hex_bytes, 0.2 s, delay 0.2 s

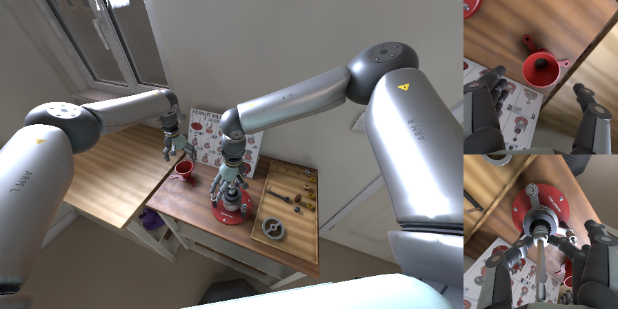R 3 533 348, -1 100 1, -86 -1 -52, 23, tips 0 -22 145, 23 77 145, 0 19 146, -23 80 144. L -248 553 521, 0 100 1, -100 0 -9, 113, tips 0 66 145, 23 -65 147, 0 -65 147, -23 -65 147. Base. Camera 698, 0 71 70, 100 0 0

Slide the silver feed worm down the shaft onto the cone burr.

800800800800800800CA980073F83D80080080080090E866800800800800800800800800800185800800800800800800800800800800800800800800800
